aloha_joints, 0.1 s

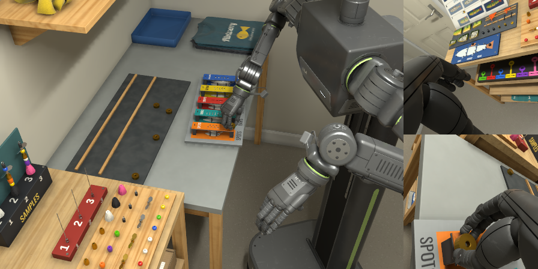R joints -40 66 -15 128 12 -29 35, 271 -264 887, 0 0 -100, 88 47 0, 17, tips 13 23 104, 19 52 105, 5 54 104, -8 34 51, -17 33 46. L joints 116 104 -101 136 -109 77 -137, 379 388 1207, 0 0 -100, -99 -17 0, 81, tips 13 10 103, 18 -89 104, 3 -90 105, -11 -90 102, -24 -88 86. Torso joints 875. Base. Camera 668 915 1963, -17 -72 -67, -97 25 -2
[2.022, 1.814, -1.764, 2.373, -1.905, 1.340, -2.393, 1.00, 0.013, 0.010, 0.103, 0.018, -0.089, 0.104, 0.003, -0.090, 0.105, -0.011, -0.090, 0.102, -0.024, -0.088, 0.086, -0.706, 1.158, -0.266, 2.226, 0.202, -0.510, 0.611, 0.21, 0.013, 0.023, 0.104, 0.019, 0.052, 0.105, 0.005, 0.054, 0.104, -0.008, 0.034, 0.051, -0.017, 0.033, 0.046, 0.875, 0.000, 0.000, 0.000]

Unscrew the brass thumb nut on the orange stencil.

[2.022, 1.814, -1.764, 2.370, -1.904, 1.339, -2.395, 1.00, 0.013, 0.010, 0.103, 0.018, -0.089, 0.104, 0.003, -0.090, 0.105, -0.011, -0.090, 0.102, -0.024, -0.088, 0.086, -0.247, 1.405, -0.759, 2.133, 0.678, -0.253, 0.084, 0.02, 0.013, 0.036, 0.101, 0.019, 0.048, 0.104, 0.005, 0.049, 0.103, -0.008, 0.034, 0.049, -0.017, 0.033, 0.044, 0.874, 0.000, 0.000, 0.000]
